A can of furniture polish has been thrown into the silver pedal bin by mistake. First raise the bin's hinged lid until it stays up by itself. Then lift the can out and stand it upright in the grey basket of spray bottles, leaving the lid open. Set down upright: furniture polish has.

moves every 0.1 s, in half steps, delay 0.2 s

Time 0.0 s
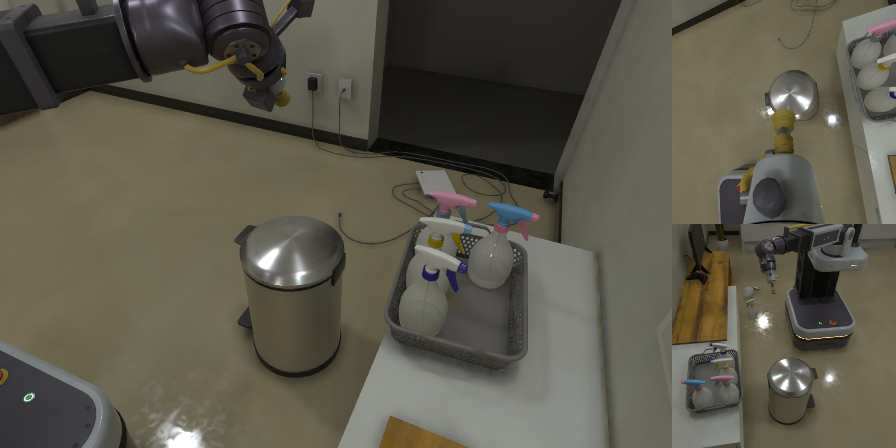C539 R482566403514571569593514467040e451535363

hold
R491512509496498498500
R480530522490496493500
R464548537482496487500
R455562548476494485500
R447572555474492484500
R446576557472492483500
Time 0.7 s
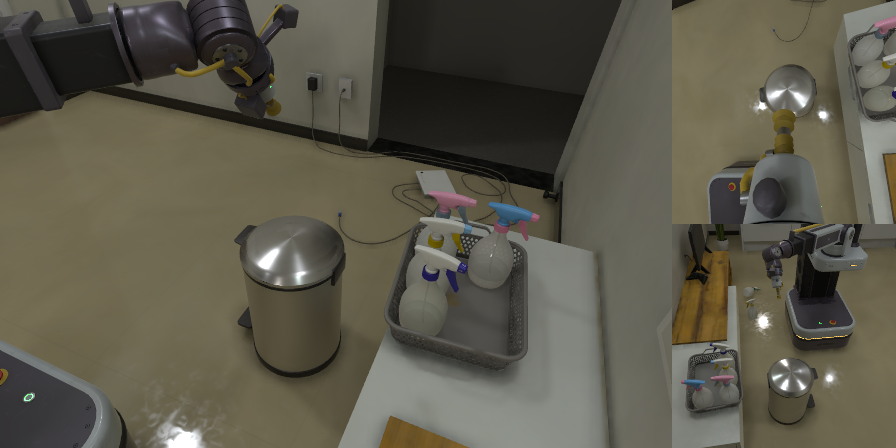C539 R476573409517576562595505469040e446538369

R444576556472492483500
R446576557472492483500
R446576557472492483500
R446574557472492483500
R446574557472492483500
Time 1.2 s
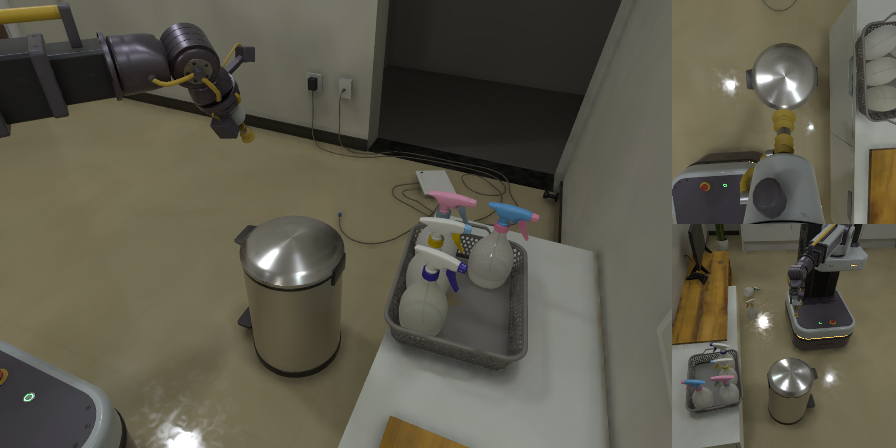C539 R462594424526587543596483478040e430550388

R446574557472492483500
R444576558472490483500
R444576558472490483500
R446578557472492483500
R449578556473492482500
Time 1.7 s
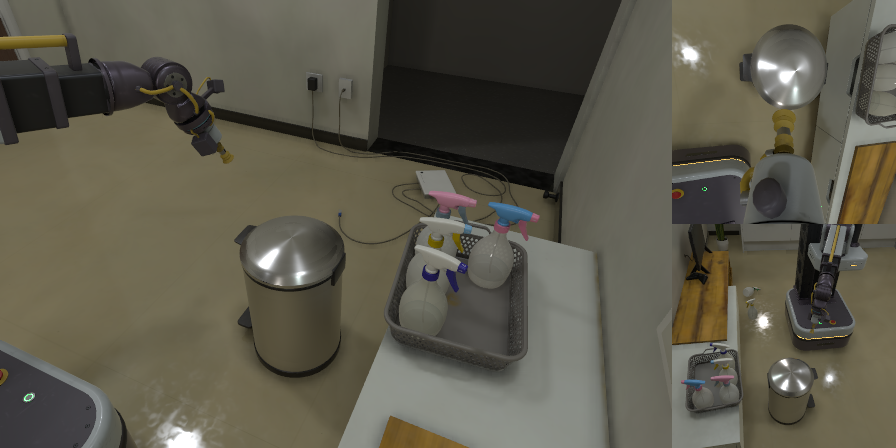C539 R447614439537590523593464492040e413565409

R449580556472492483500
R450580554472492483500
R452584553472492483500
R458586549472492483500
R474592539472492483500
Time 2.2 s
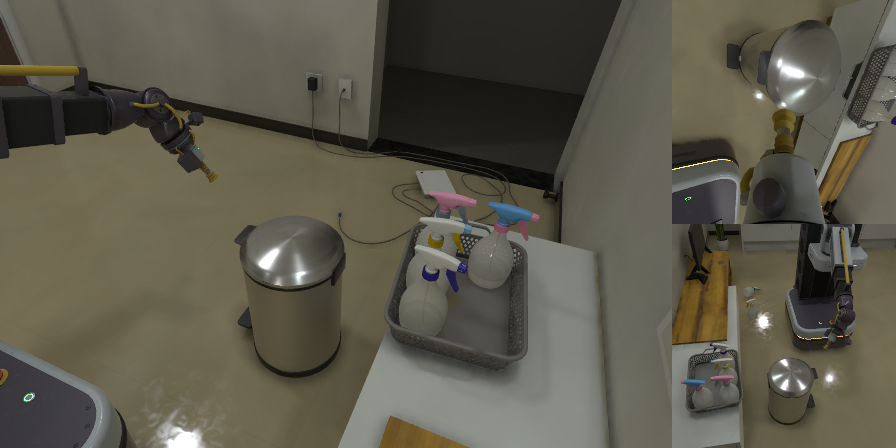C539 R433635454551586503585449510040e397585431

R494592524476492485500
R509580510483494490500
R514560502488496492500
R512534499493498497500
R505514498
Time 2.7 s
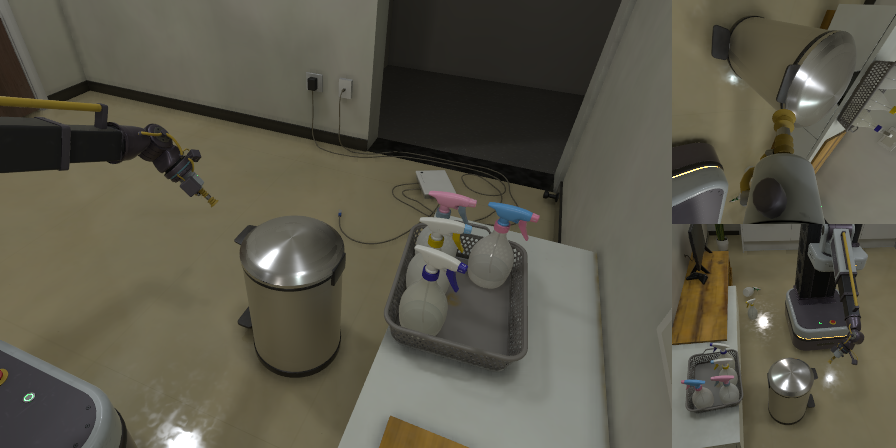C539 R430658462562578490577442527040e389609446

hold
R500500500
hold
R507514499
R517536497
R526556496500498500500
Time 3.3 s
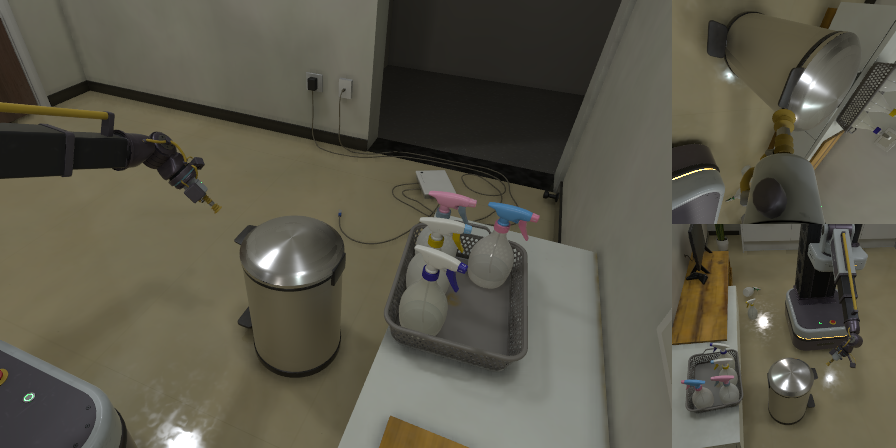C539 R431661461563577488576442529040e390614447

R530570496
R534572493
R536568492
R532552492500498500500
R527536492
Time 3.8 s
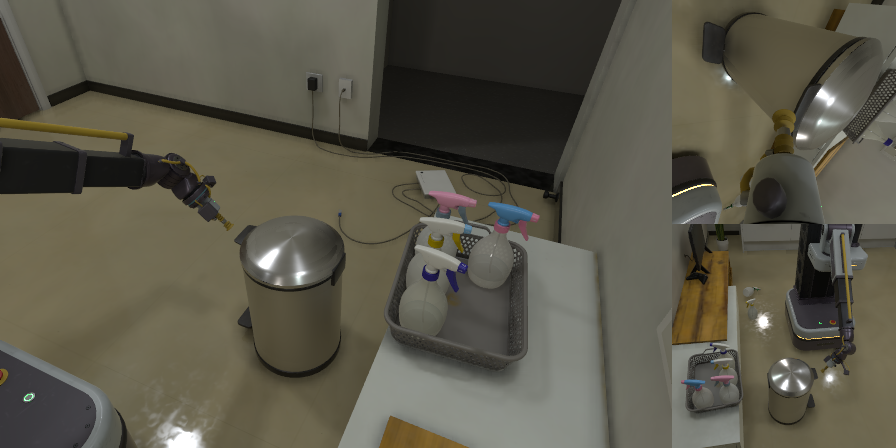C539 R438676460563577489576442530040e397627447

R518506493
R508474497
R501444498
R503426499
R511410496
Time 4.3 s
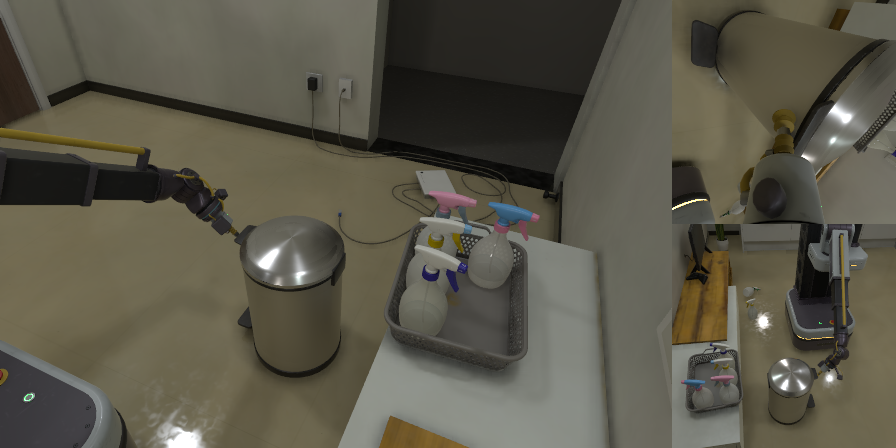C539 R444681459563577490576442530040e402632445

R518396493501500503500
R529392489
R537396486
R547400484499500502500
R555404479
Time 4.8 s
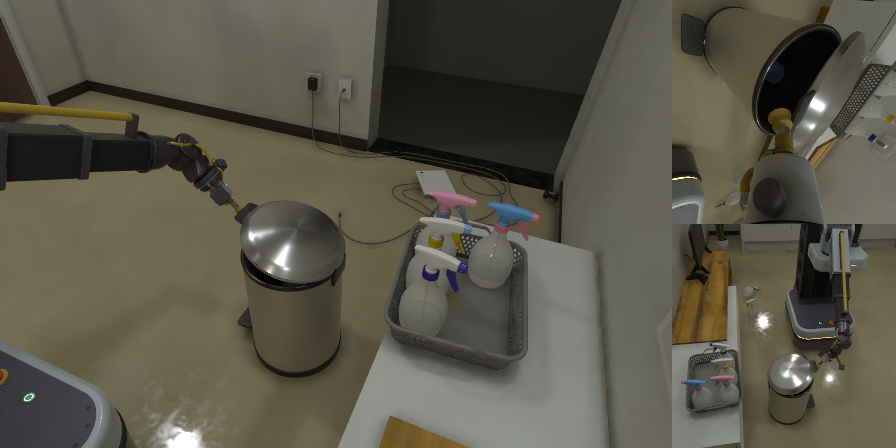C539 R448657457562578490576443530040e405610443

R565410476501500503500
R571420473
R579426469
R583432467499500502500
R587442466
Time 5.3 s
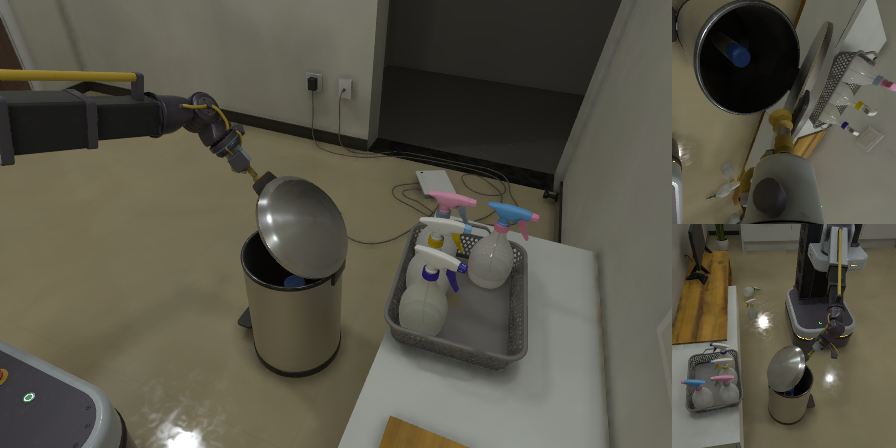C539 R463633451560579490578444530040e419588438

R590452465
R587462466502500501500
R580472468501500503500
R571480473
R561488477
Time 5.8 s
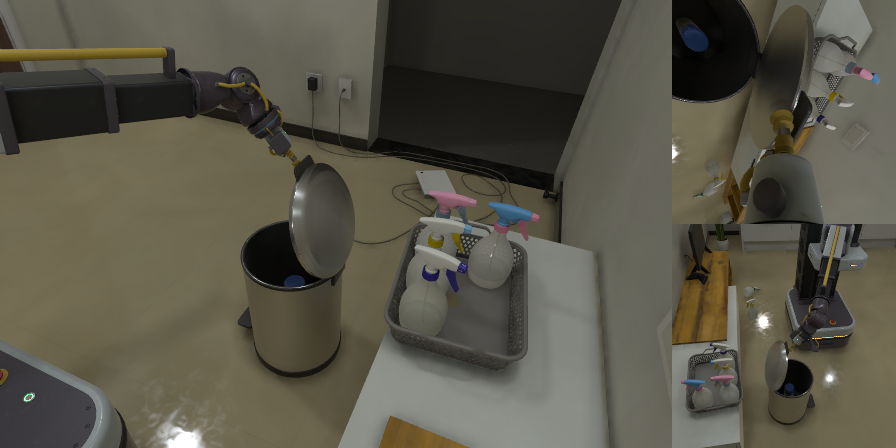C539 R486618442559580490579446530040e439575430

R551494479
R543496482
R537498486
R534500487499500502500
R511504496502502505500
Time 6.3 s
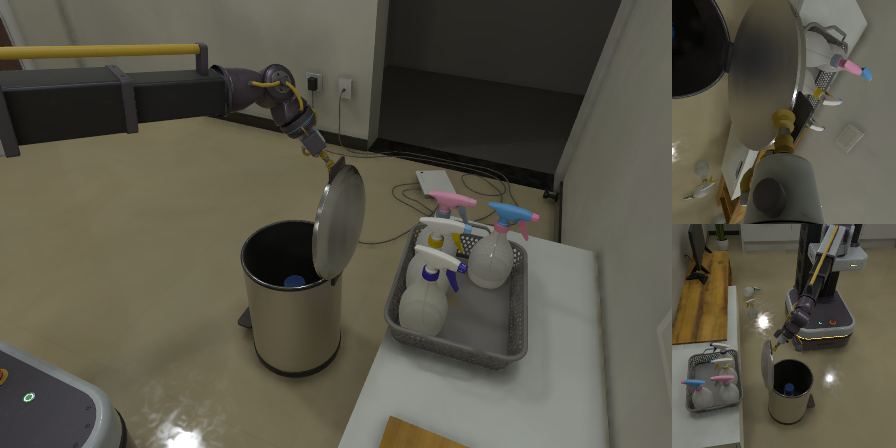C539 R502615436558581490579446530040e454572426

R475508511504504511500
R441516524504504519500
R423526531506504527500
R421546531507506529500
R431566526509508530500
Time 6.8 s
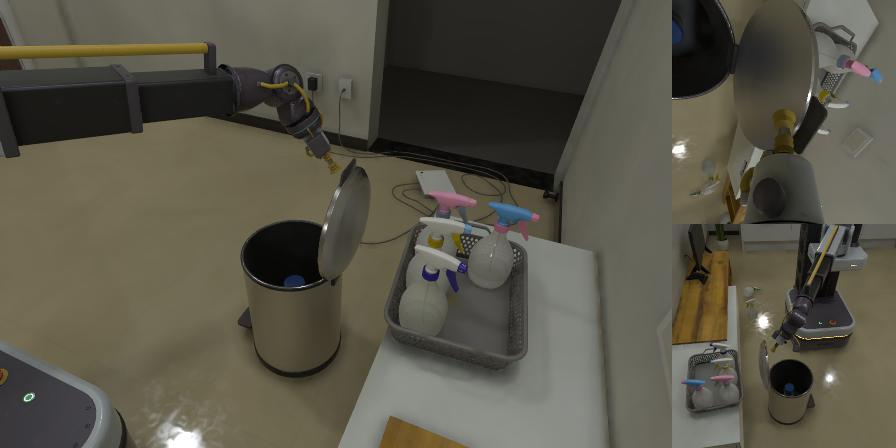C539 R500617437551585491584452527040e456572426

R449584521509508530500
R463594514507506529500
R473600512507504529500
R476600509508506527500
R479598508507506525500
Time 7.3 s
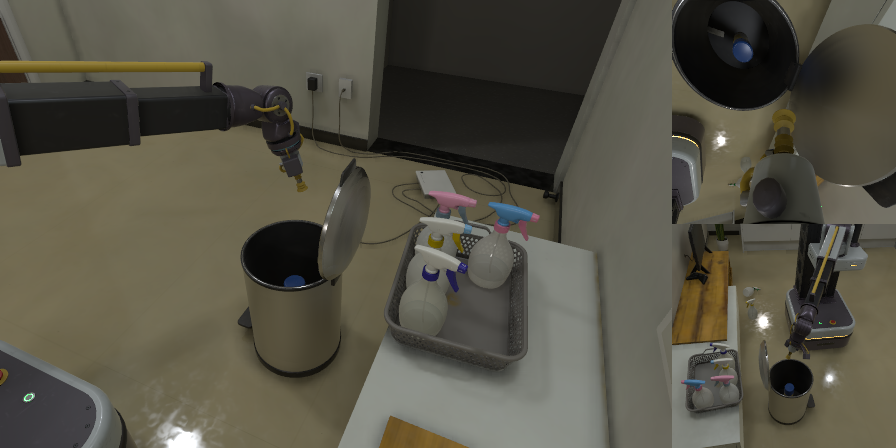C539 R484635443527596494595475519040e452584431

R480592506505506524500
R482578505504504521500
R487556505504502515500
R492532503503502508500
R497514501
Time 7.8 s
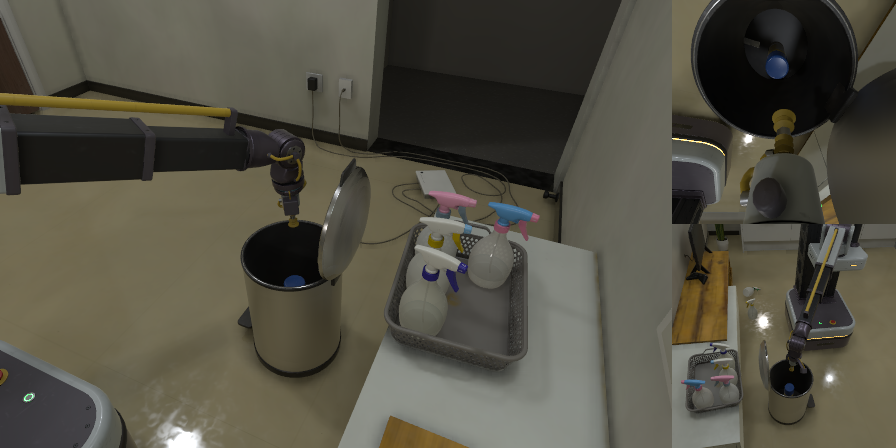C539 R478660445504600499599496514040e458604431

hold
hold
R500502500500500500460
R500522500
R499548497
R500574496
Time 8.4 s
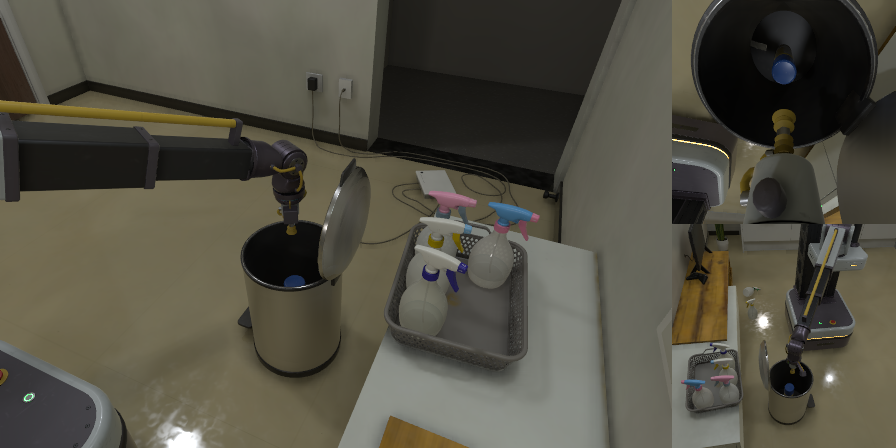C539 R477665446500600500599500513040e458608431

R500586496
R500592496
R499592497
R499586497
R499578497
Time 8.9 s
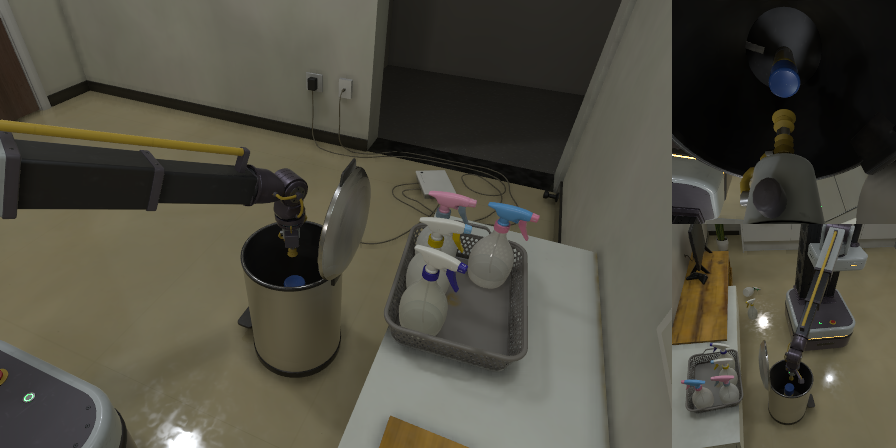C539 R477684445500600500599500513000e459625431

R498560499
R500542500
R500530500
R500524500
R500512500
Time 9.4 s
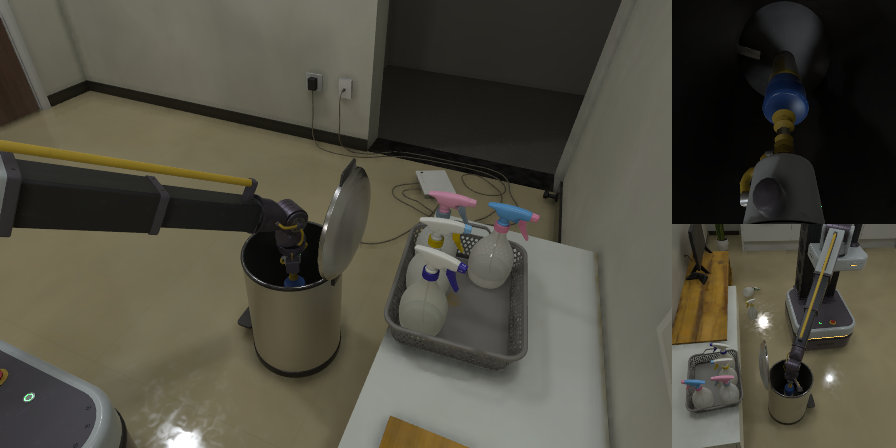C539 R477702445501600500599500513000e459642431

R500504500
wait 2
R500494500
R500484500
R501464498
R501446498
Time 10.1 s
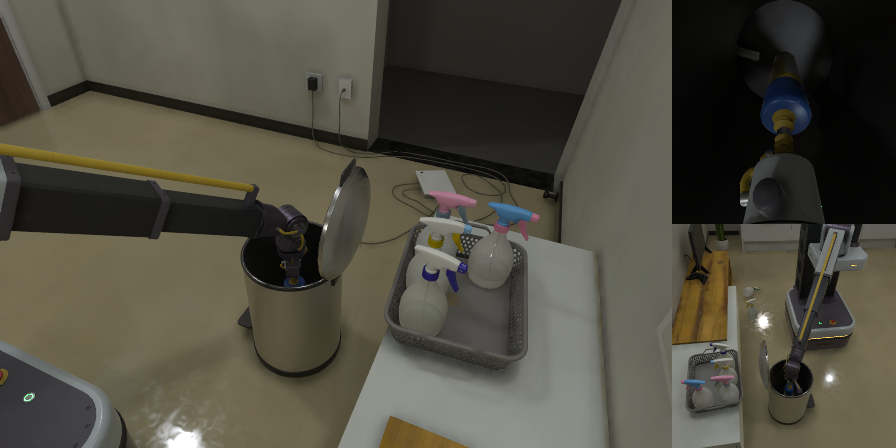C539 R477705444500600500599500513000e459644431

R500424496
R501408494
R500396491
R500394489
R500394485
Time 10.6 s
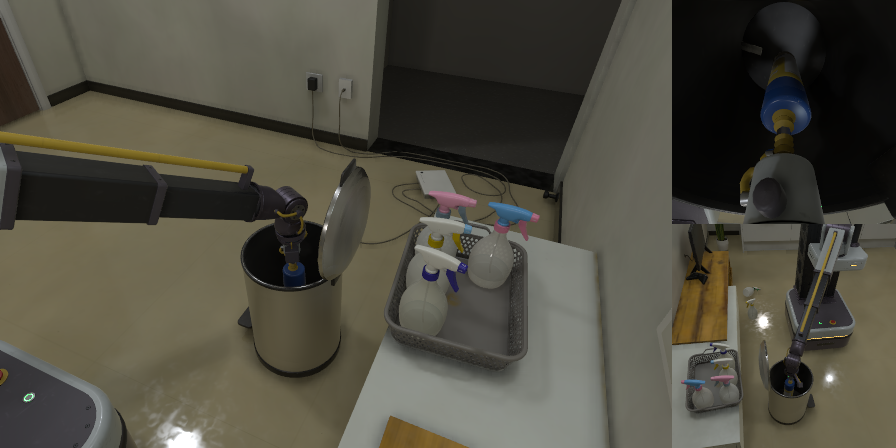C539 R477689444500600500599500513000e459630430

R501396483
R501396483
R500396480
R499398478500502500500
R499398478500504500500
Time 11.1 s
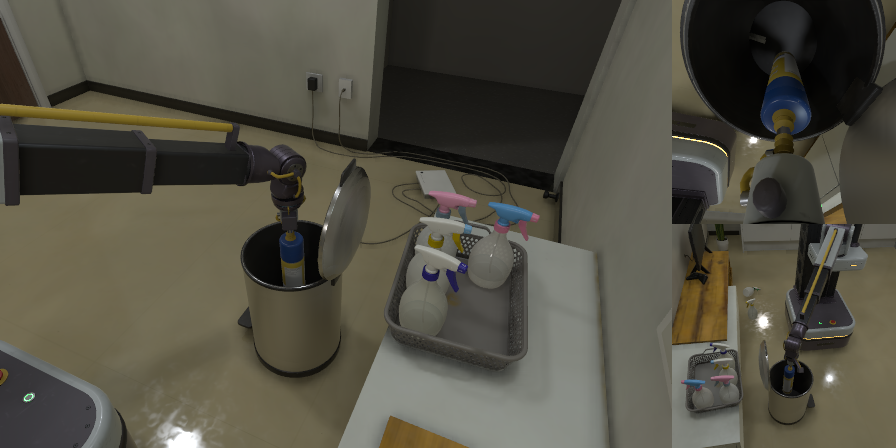C539 R477661440500600500599500513000e458605426

R500398476500504500500
R501400474500504500500
R501404472500504500500
R501412474500504500500
R501430478
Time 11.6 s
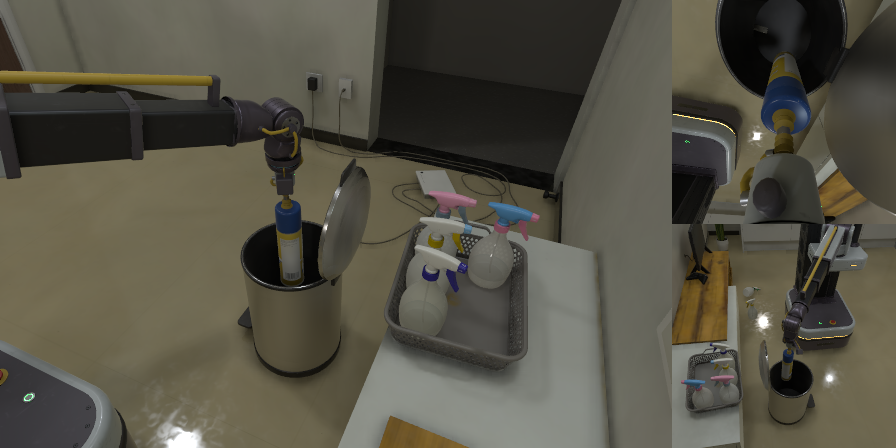C539 R477634433500600500600500510000e457581419

R502450486500502500500
R501474494
hold
R500498500
hold
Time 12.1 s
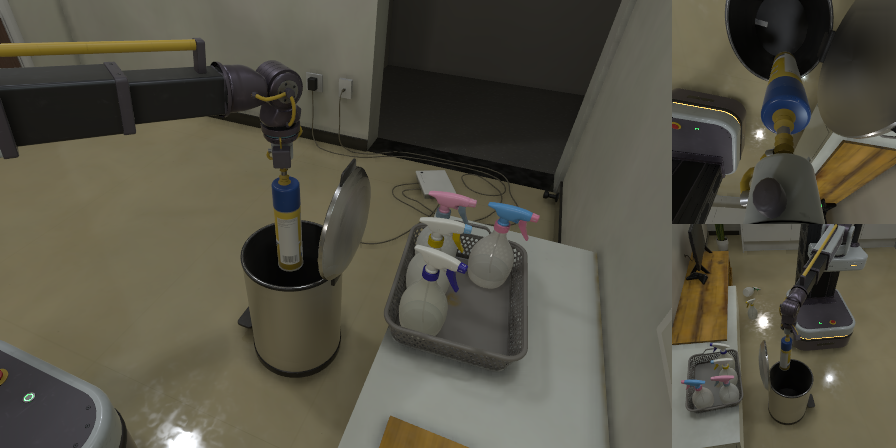C539 R477618429500600500600500508000e456567415

R502496496
R503480479500502500500
R504458460500504500500
R504438441500506500500
R506424428500506500500
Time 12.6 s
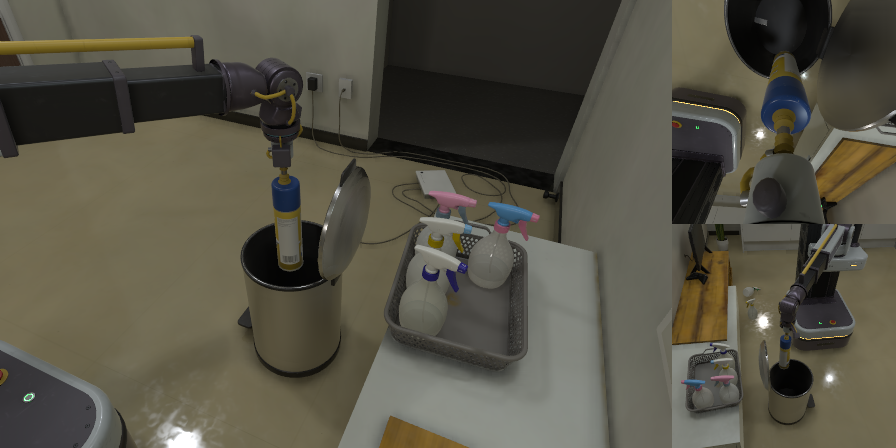C539 R477616426500600500600500507000e456566413

R507416424500506500500
R509414425500508500500
R516412429498508499500
R527412433498510499500
R543414443500510500500
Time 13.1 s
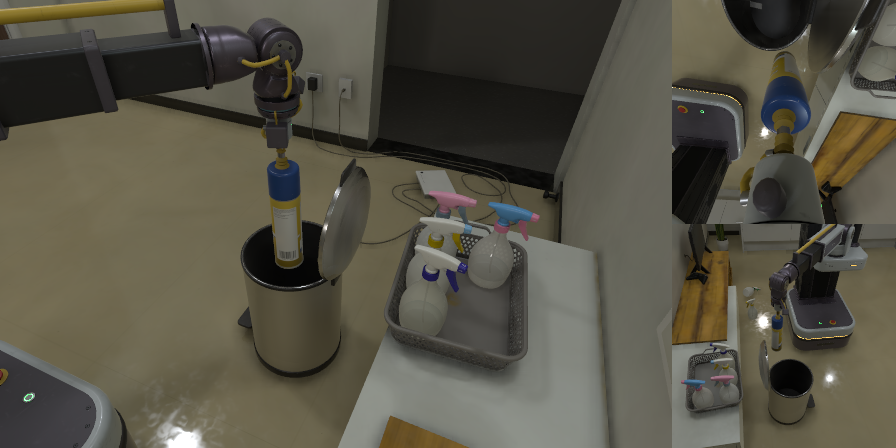C539 R480595407500600501600500500000e457549397

R557418451500510500500
R575428463500510500500
R590440470500510500500
R601452479500508500500
R604460487498508499500
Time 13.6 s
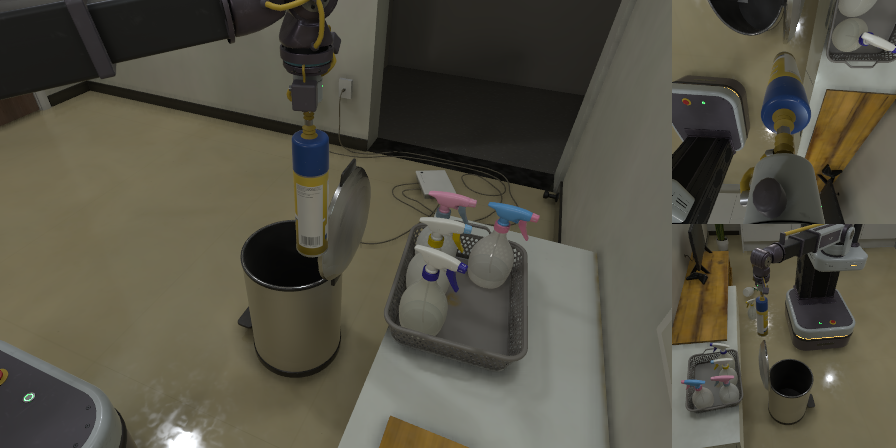C539 R495574394500600501600500491000e469531385

R608468493498508499500
R611474497500508500500
R612480499500508500500
R614484500500506500500
R613490502500506500500
